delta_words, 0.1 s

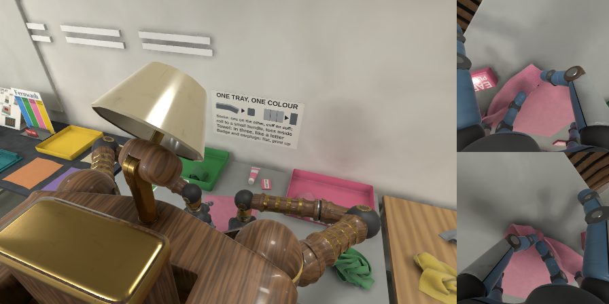R 60 1057 725, 0 100 -1, -92 0 40, 2, tips 0 0 176, 115 0 177, -1 21 176, -115 0 177. L -140 1057 802, 4 99 13, -94 0 34, 48, tips 0 34 179, 144 0 159, 0 -34 178, -145 0 158. Base. Camera 1908, 0 60 80, 100 1 0

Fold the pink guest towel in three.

R right 0 close 2t500511492i500500500m501484491r500500500 L left 3 up 4 near 7 tipnear 1 close 1t500499500i502500499m500501500r499500499 B500500500
